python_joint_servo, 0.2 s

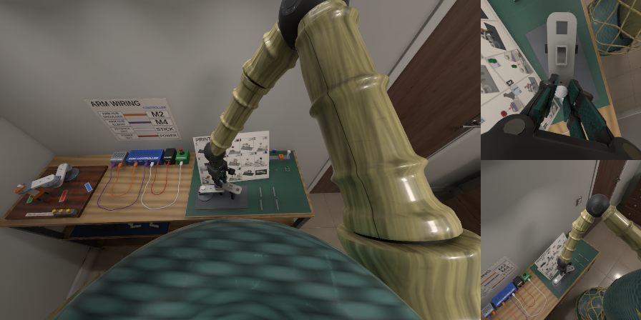R joints 120 -11 36 112 -69 -27 40, 533 136 163, 0 0 -100, -82 57 1, 20. Torso joints 842. Head 4 52. Camera 124 4 883, 61 4 -79, 7 -100 0
arm.servo_j([2.091, -0.198, 0.626, 1.962, -1.203, -0.471, 0.696])
arm.gripper.move(0.020)
torso.move(0.842)
head.move(0.067, 0.916)

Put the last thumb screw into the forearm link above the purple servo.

arm.servo_j([2.131, -0.263, 0.577, 1.959, -1.070, -0.392, 1.058])
arm.gripper.move(0.000)
head.move(0.069, 0.915)
